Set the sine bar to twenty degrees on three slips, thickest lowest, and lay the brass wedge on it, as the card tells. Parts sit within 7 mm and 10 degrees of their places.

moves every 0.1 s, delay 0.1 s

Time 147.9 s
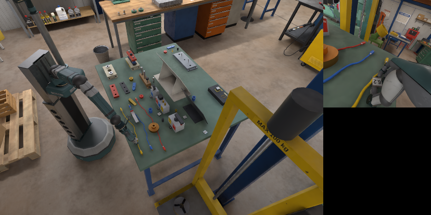C551 R450808419532594515549497413019t517522606i517569607m506544574e360709477

Ri501495500
Ri501495500
hold
Ri500495500
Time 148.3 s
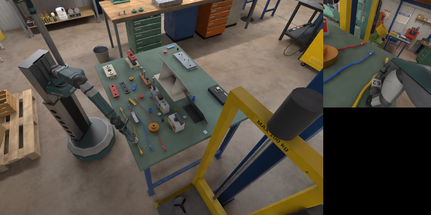C551 R450808419532594515549497413018t517520606i518563608m506544574e360709477

Ri499500500
Rt499501500i500499499m500500499
Rt500504500i501497498m500500497
hold
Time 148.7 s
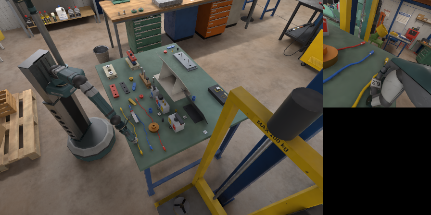C551 R450808419532594515549497413017t517521606i518562607m506544573e360709477

R500500500t500504500i501496499m500500497
R500497500t499503499i500495499m500500497
R500494500t499502499m500500497
R500490500t499500499i500497499m500500497
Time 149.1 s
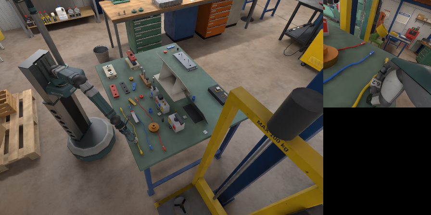C551 R450808419532594515549497413015t518523607i518562608m506544570e359708477

R500483500m500500497
R500474500m500500499
R500472500
R500475500
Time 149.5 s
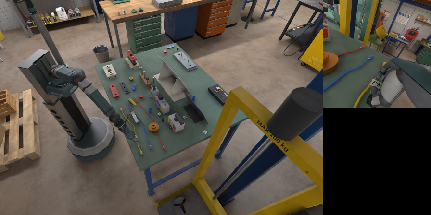C551 R450798419532594515549497413016t517522606i518561608m506544567e358701478

R500483500
R500492500
hold
hold
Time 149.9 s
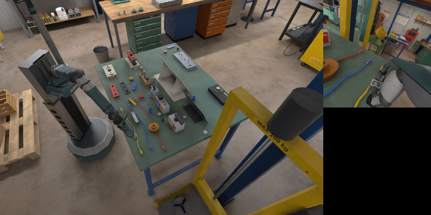C551 R450794419532594515549497413016t517522606i518561608m506544567e357698479

hold
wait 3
R492499513500499500500
R483497527500498500500
R475495539499497500500
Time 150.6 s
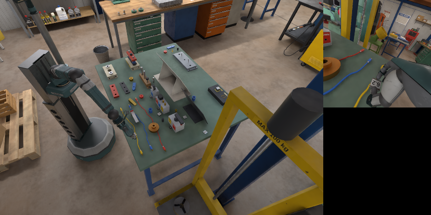C551 R447793424532594515550497413016t517522606i518561608m506544567e356693481

R471495545500496501500
R470496548500496501500
R470496550500495501500
R470495550500495501500t500502499i501497498
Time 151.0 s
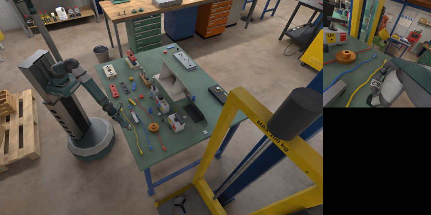C551 R434792443531594516555496416016t517522606i518561608m506544567e351678489

R470495550501495501500i501496498m500501499
R470496550501495501500t500503499m500501498
R470496551500494501500m500500497
R471496551500493501500m500500497
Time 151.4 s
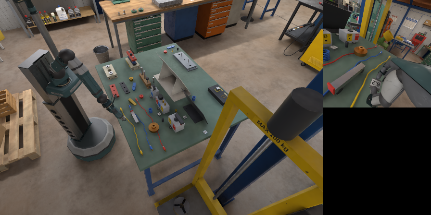C551 R423790461529594518560497420016t517523607i518562608m506545566e347670495

R472495551500493501500
R474495552500492501500
R476495553500491501500
R479494555501490501500
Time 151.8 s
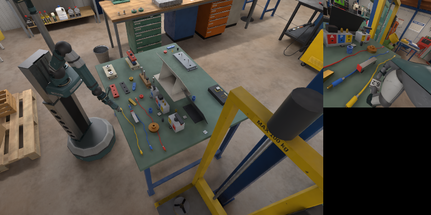C551 R409788484526594520569496428015t517523607i518562608m506544563e340660506

R481494556501489501500
R484494557500488501500
R487493557500487500500
R490492558500486500500
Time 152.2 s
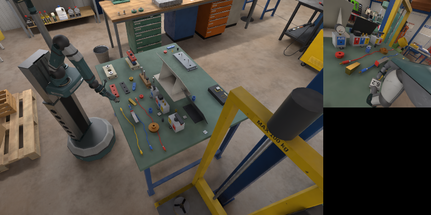C551 R402785504522595523579497439015t517523607i518562608m506544563e337656514

R493492560501485501500
R496492561501484501500
R498492561500484500500
R499492561500484500500
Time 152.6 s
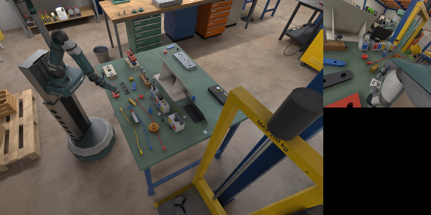C551 R399782530515595527591497460015t517523607i518562608m506544563e332652526

R498491561500484501500
R495491561500484501500
R490491560500484500500
R486491559501484500500
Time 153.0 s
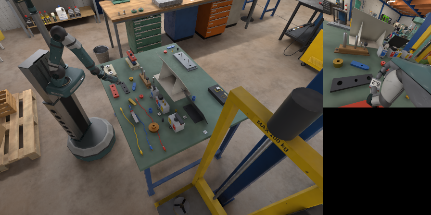C551 R397779551509595529598497479015t517523607i518562608m506544563e329650532

R482491559501484500500
R479490558500484500500
R475491556500484500500
R471491554500484500500
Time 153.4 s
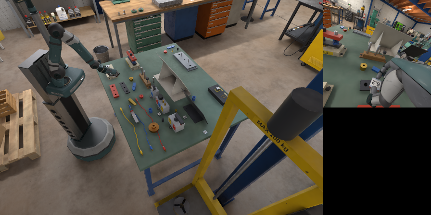C551 R387775576501595530600497504015t517523607i518562608m506544563e321648539

R468491552500484501500
R468491552500484501500
R470491553500484500500
R472492555500484500500
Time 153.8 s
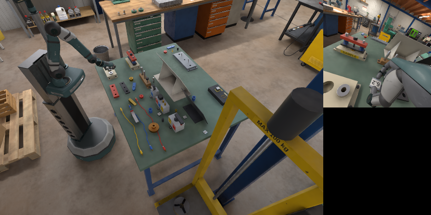C551 R376772593495596529597498524015t517523607i518562608m506544563e316647542

R473492557500485500500
R475493558500485501500
R478493558500486500500
R481493559501487500500
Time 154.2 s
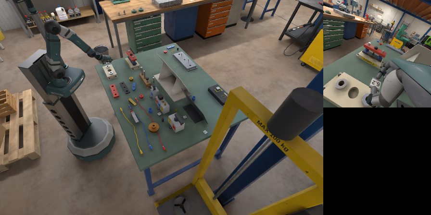C551 R366769615489596526590498544015t517523607i518562608m506544563e313647548

R482493560501488500500
R485494560500489500500
R487495561500490500500
R490495561500491500500
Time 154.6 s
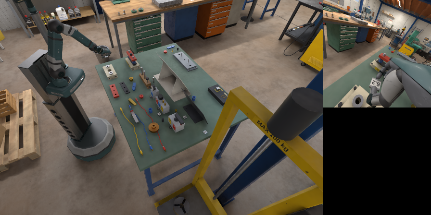C551 R360766638485596524581498558015t517523607i518562608m506544563e314650557

R491495561500492500500
R492495560500493500500
R493496560501494500500
R494496560501494500500
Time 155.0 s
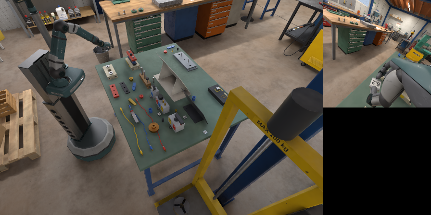C551 R357765663482596521574499567015t517523607i518562608m506544563e316657569

R494495560500494500500
R493495559500494500500
R494496556501495499500
R495496546501496499500
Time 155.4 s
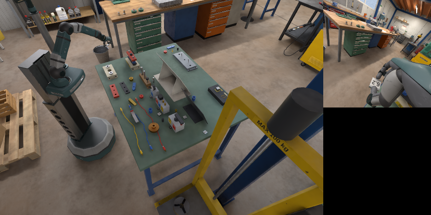C551 R354763690481596519567499574015t517523607i518562608m506544563e317670585

R496497533501497500500
R497498518
Rt499501499i500497499
Rt499500499i500498499m500500502
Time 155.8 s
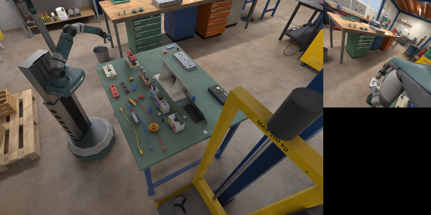C551 R353762699481596519565498576015t517523607i518562608m506544563e317675590

Rm500500503
Rm500500503 B499500500
Rt500502499i501496499m500500503 B497500497
B494500493
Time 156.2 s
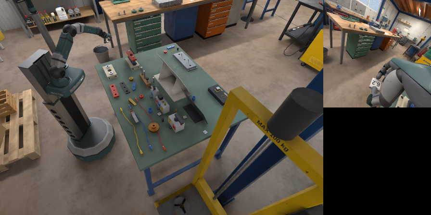C551 R353762699481596519566498575016t517523606i518562608m506544566e317675590

R500499500 B489500489
B485500486
B480500483
B476500479
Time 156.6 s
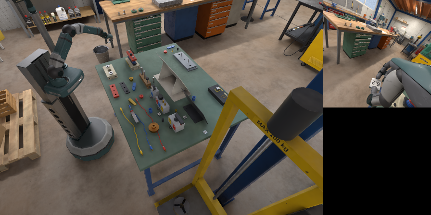C551 R357762696482596520569498572015t517523607i518562609m506544568e316676589

R501500499500500500500 B471500475
B467500471
B463500466
B460500460
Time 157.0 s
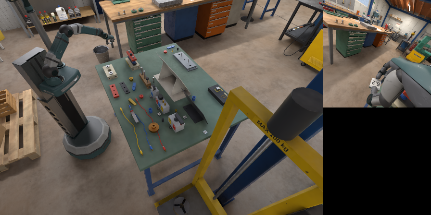C551 R361762691484596522576498564015t517523607i518562609m506544568e310676589

B456501455
R501499499 B452501449
B449501444
B446502439
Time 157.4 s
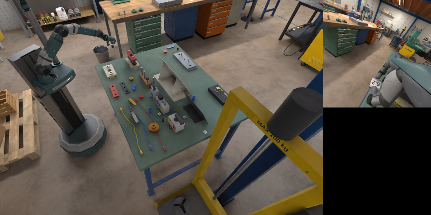C551 R366762684487596524585498553015t517523607i518562609m506544568e301676590

B443502433
B439503430
B437503426
R500500499 B434504422
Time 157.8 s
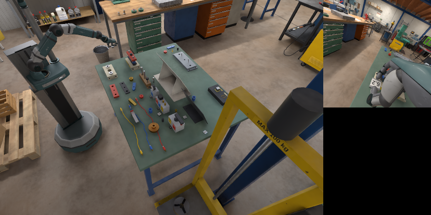C551 R372762671493596526595498532015t517523607i518562609m506544568e286675595

B432504420
B430505418
R500500500500500500500 B428505415
B427506413
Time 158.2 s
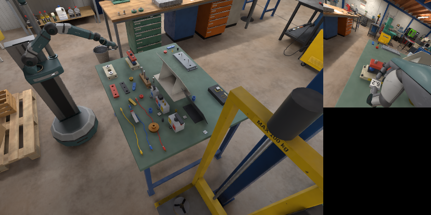C551 R374762657499596527599498512015t517523607i518562609m506544568e277675600

B425506412
B425506412
B424506413
B423507411
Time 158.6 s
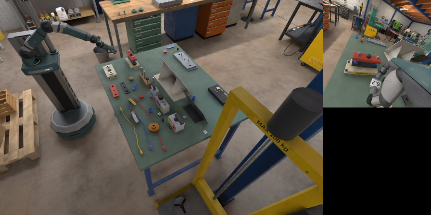C551 R374762638507596526599498483015t517523607i518562609m506544568e263675612

B423507410
B423507411
B424507414
B424507414
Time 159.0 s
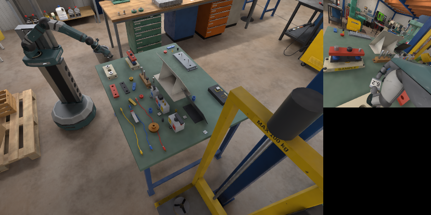C551 R368762622513596524591498458015t517523607i518562609m506544568e255675626

B425507415
B426506416
B428506418
B430506420
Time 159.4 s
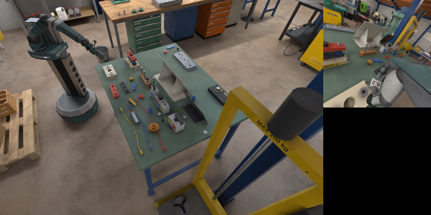C551 R359762608519596520577498436015t517523607i518562609m506544568e250675641

B432506423
B433505426
R501500500 B436505429
B439505432
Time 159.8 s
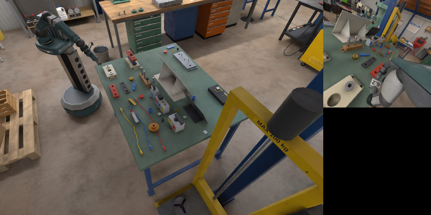C551 R350762599522596515562498422015t517523607i518562609m506544568e250675652

B442504436
B444504441
B448503444
R500500500 B451503448
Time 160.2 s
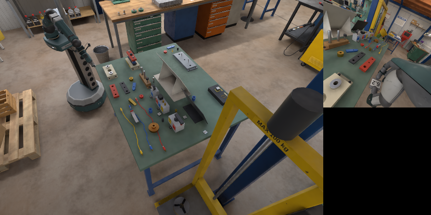C551 R338762591525596510543498410015t517523607i518562609m506544568e252676666

B455503453
R500500500 B459502457
B463502462
B467501467
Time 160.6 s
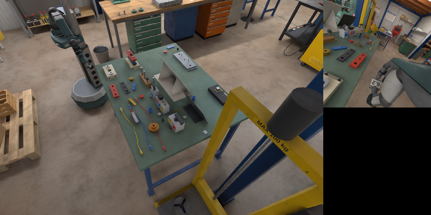C551 R329762588527596506530498405015t517523607i518562609m506544568e255676674

B471501471
B475501477
B479501481
R500500500 B484500486
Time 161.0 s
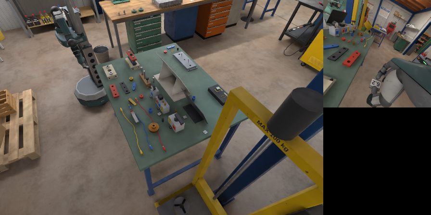C551 R324762586527596504522498402015t517523607i518562609m506544568e257676678

R501500501 B489500490
B493500492
hold
B497500497
